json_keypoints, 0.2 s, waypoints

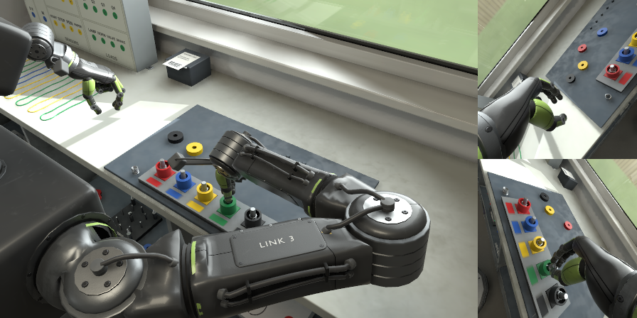R 406 -77 81, -1 -1 -100, 77 64 -1, 8, tips 15 35 124, 24 58 125, 6 57 126, -10 43 56, -22 41 51. L 408 320 158, -1 0 -100, -94 34 1, 31, tips 15 -24 124, 24 -70 125, 6 -70 125, -10 -40 66, -21 -39 60. Base. Camera -62 -485 709, 59 48 -65, 61 -79 -2
{"right": {"points": [407.3, -75.7, 201.3, 395.8, -85.8, 81.4, 417.1, -67.9, 81.1], "thumb": [15.1, 34.6, 124.2], "index": [23.8, 58.0, 125.2], "middle": [5.7, 56.6, 125.8], "ring": [-10.1, 43.2, 55.7], "little": [-21.8, 41.0, 50.8]}, "left": {"points": [409.8, 320.5, 278.4, 384.3, 328.8, 158.8, 431.8, 311.6, 158.1], "thumb": [14.7, -24.2, 124.4], "index": [24.1, -69.8, 125.5], "middle": [6.4, -69.8, 124.8], "ring": [-9.7, -40.3, 65.9], "little": [-21.3, -38.6, 59.8]}, "base": [0.0, 0.0, 0.000]}

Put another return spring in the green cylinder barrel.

{"right": {"points": [407.2, -75.7, 190.5, 398.7, -83.2, 70.7, 414.0, -70.4, 70.4], "thumb": [14.8, 45.6, 121.0], "index": [22.6, 53.8, 123.6], "middle": [5.5, 50.1, 122.3], "ring": [-10.4, 42.7, 55.7], "little": [-21.2, 40.6, 51.2]}, "left": {"points": [409.9, 320.4, 278.4, 384.4, 328.8, 158.7, 431.9, 311.5, 158.1], "thumb": [14.7, -23.8, 124.3], "middle": [6.3, -69.7, 124.7], "little": [-21.0, -39.1, 59.4]}, "base": [0.1, -0.1, 0.000]}
